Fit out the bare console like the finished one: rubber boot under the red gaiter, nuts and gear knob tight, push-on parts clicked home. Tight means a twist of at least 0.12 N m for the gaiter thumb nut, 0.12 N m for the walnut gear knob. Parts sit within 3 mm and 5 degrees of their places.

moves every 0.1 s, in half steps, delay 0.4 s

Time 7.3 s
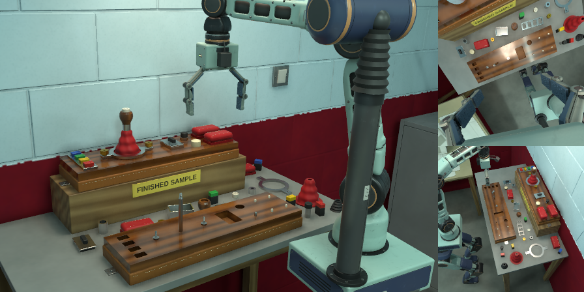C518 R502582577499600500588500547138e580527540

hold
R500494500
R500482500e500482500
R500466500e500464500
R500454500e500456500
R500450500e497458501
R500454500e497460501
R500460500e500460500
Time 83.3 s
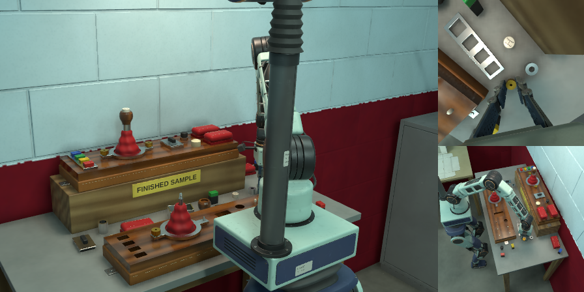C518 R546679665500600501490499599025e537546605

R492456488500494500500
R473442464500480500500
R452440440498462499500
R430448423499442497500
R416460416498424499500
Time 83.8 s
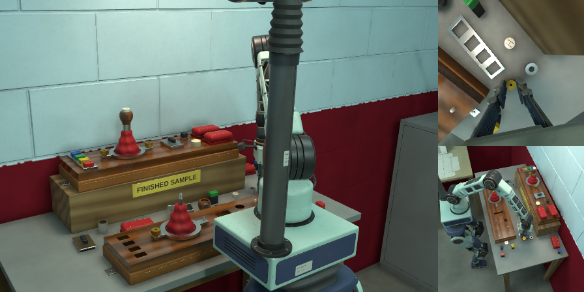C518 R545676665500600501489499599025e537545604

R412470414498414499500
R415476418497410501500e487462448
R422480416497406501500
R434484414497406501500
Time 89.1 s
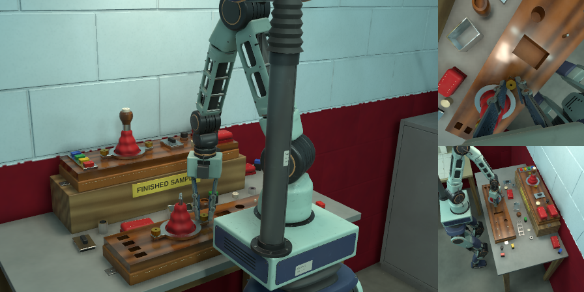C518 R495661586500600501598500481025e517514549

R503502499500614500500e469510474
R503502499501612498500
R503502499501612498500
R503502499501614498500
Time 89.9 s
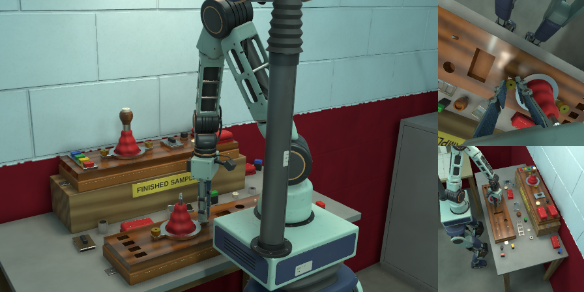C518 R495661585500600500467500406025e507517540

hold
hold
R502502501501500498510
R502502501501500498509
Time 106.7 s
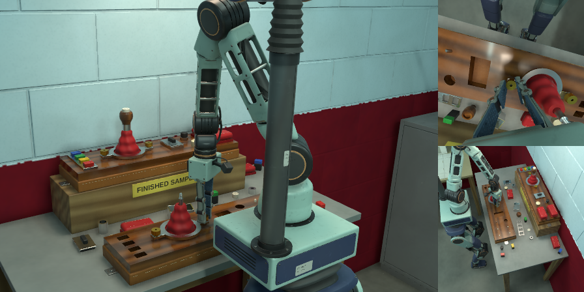C518 R495662585500600500456500410024e505517540

hold
R500500500500498500510
hold
hold
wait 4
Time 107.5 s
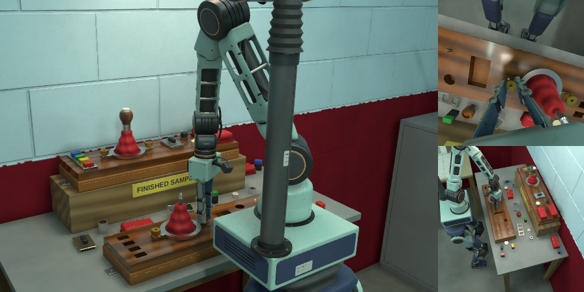C518 R495662585500600500459500409024e505517540

hold
R500494500
R500478500
R502464505
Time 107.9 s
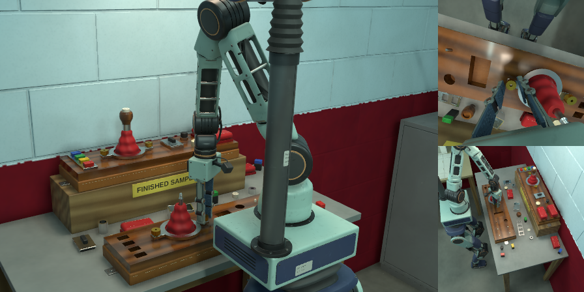C518 R495662585500600500459500409034e505517540

R508466518
R515478540500502500500
R528488568500506500500
R539496591500508500500
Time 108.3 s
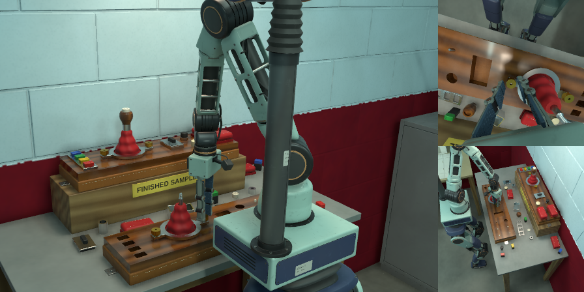C518 R495659585500600500459500409034e507516538

R546500607500510500500
R548502612500512500504
R549504614500514500500
R549506614501514498507
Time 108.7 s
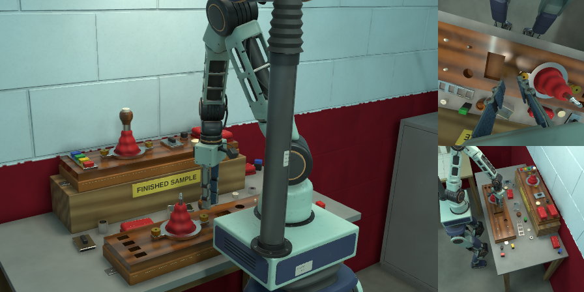C518 R500654596500600500457500410034e509515540

R549506614503514499500
R548506614502516501500
R548506614502516501500
R549510614502514501503
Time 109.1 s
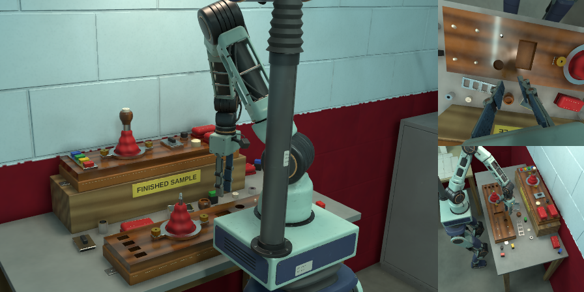C518 R511654621500600500448499414040e503522557

R549512614502514501500
R550518612502512501500
R546526607504510500500
R540534594504510500500
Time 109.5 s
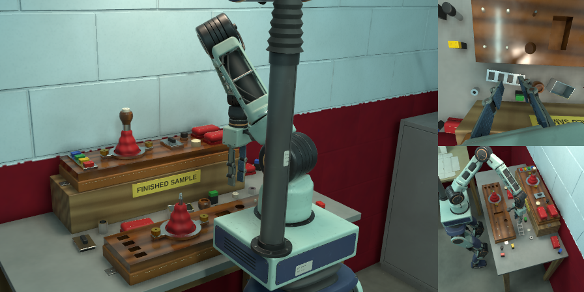C518 R522656646500600499439500421043e501533576

R529544571
R518546545502502501500
R506534519
R500520504
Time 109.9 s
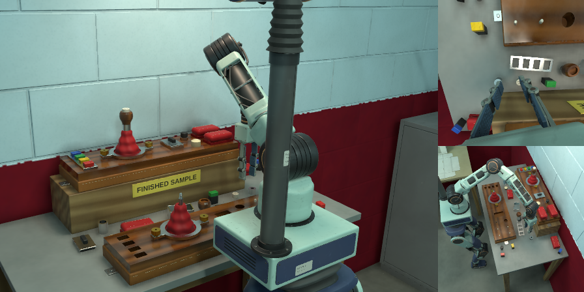C518 R533660670500600500432500426044e506547595

R500508500
hold
hold
hold
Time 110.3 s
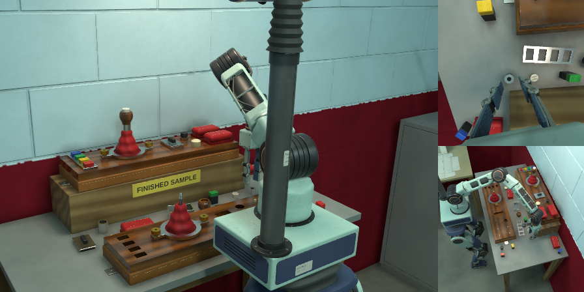C518 R537668678500600500431500428044e511558605

hold
R504522501502502501500
R506542502
R506544502500502500500
R501532503
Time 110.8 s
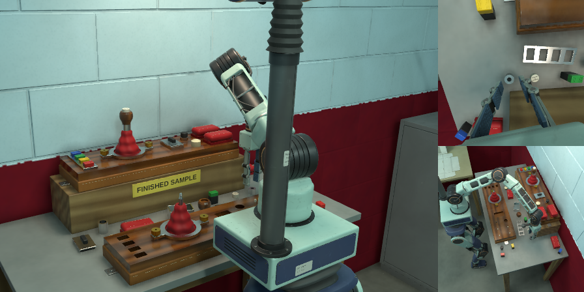C518 R537669678500600500431500428044e510558605

R500518500
hold
hold
R500500500500500500474
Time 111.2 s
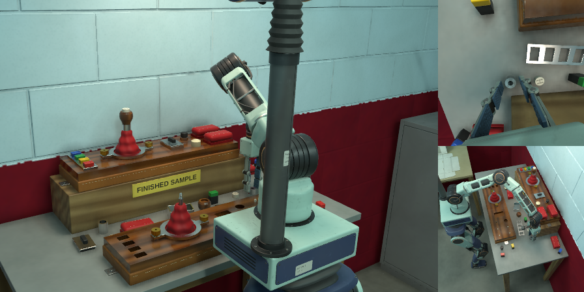C518 R538677679500600501430501428044e511562607

R500500500
hold
hold
hold
hold
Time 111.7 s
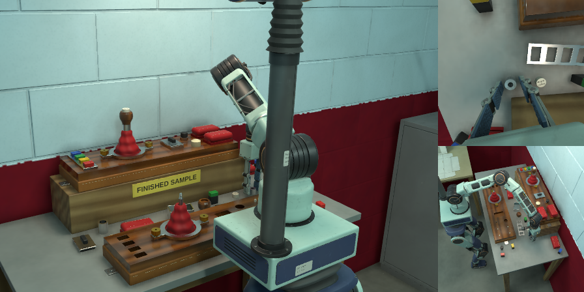C518 R537678679500600501430501429042e511563608

hold
R500498500500500500490
hold
hold
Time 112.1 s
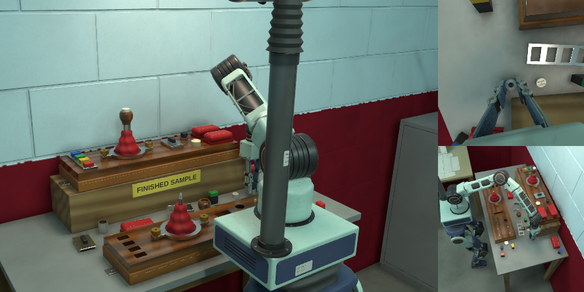C518 R538678679500600501430501429025e511563608

R500500500
hold
hold
hold
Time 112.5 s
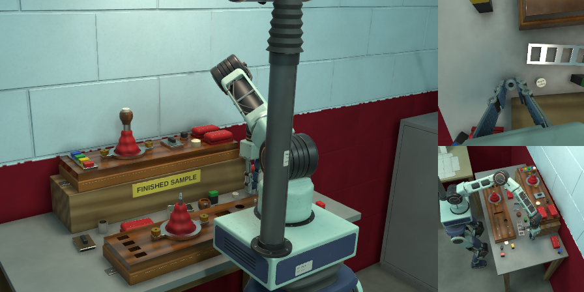C518 R538678679500600501430501429025e511563607

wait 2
Re523484502
Re543472505
Re549472505
Re547476505
Re547480505
R499496502e546480502
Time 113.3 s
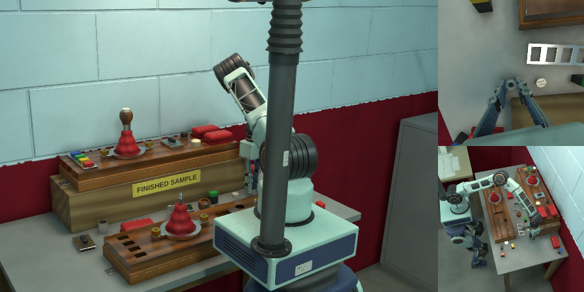C518 R537678679500600501430501429025e513562608

R500480500e529478496
R498458499e510470485
R492432486500494500500
R484412473500488500500
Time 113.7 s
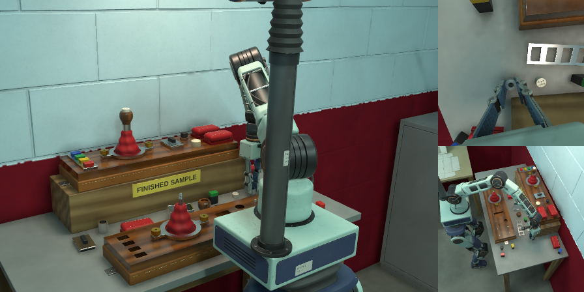C518 R538678678500600501430501429025e523556609

R473406452500476500500
R464412431498464499500
R455428415498450499500
R448442404498436499500
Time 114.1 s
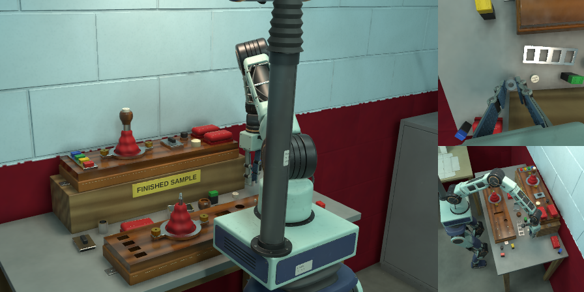C518 R536667677500600502432501427025e527549606

R444456398496424499500
R443466396496416499500
R443472396498410499500
R446476399498410499500
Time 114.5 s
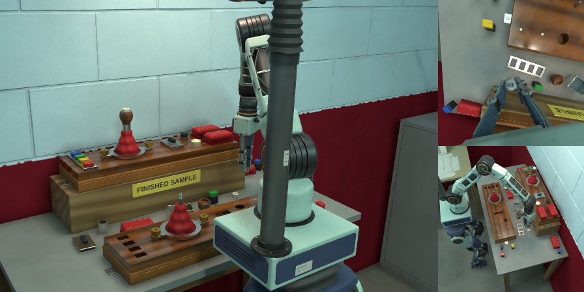C518 R528650661500600502458502409025e526532590

R448480404498410499500
R448480404496410499500
R448480404496412499500
R448480404498412499500
